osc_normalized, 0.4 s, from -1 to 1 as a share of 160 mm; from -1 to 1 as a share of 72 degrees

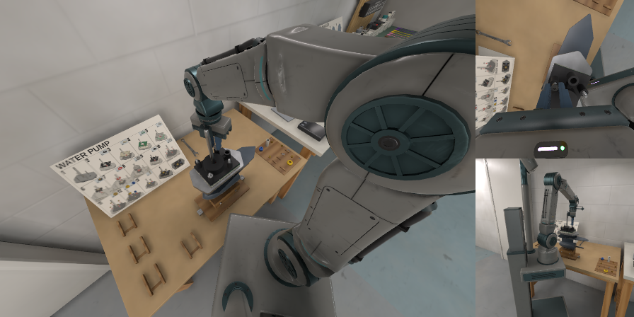R 331 291 321, 0 0 -100, -26 -97 0, 15. Base. Head 9 55. Camera -5 161 740, 57 9 -82, 15 -99 0

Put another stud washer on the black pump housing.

[-0.002, -0.004, -0.013, 0.000, 0.000, 0.000, 0.78, 0.000, 0.000, 0.000, 0.000, 0.000]
